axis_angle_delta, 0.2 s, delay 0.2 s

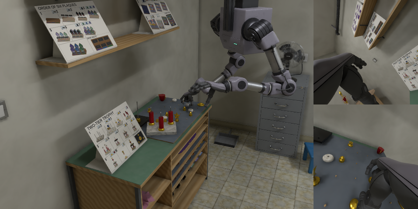R 207 -391 89, 14 8 -99, 37 -93 -2, 30, tips 16 15 109, 24 78 110, 5 43 74, -11 40 66, -27 38 60. L 421 286 427, 76 4 -65, -65 20 -73, 96, tips 15 12 123, 26 -105 124, 5 -106 125, -16 -106 122, -40 -102 103. Base. Camera 1013 1563 975, -25 -89 -38, -96 29 -4

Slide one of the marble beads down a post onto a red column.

right position: -4.9 -4.0 -2.9; rotation: -0.09 0.06 -0.99 15.1; gripper: 3.0; thumb: 0.0 0.0 0.0; index: 0.1 0.0 0.0; middle: 0.0 0.0 0.0; ring: 0.0 0.0 0.0; little: 0.0 0.0 0.0
left position: 0.0 0.0 0.0
